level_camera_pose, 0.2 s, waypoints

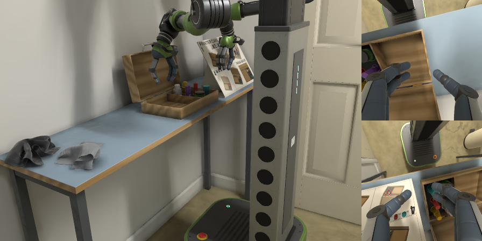R 195 286 1550, -13 98 -16, -60 -21 -77, 41, tips 0 -29 145, 12 28 146, -12 29 147. L -81 286 1339, 0 100 0, -77 0 -64, 45, tips 0 32 145, 12 -31 146, -12 -31 147. Base. Camera 443, -1 33 94, 100 4 0
R549571637487598484440479423041t500500500i500500500m500500500 L480572585500600500423500436045t500500500i500500500m500500500 B500500500

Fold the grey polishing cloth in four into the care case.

R549571638487598484440480422041m500501500 L472572562500600500435500424046t500501500
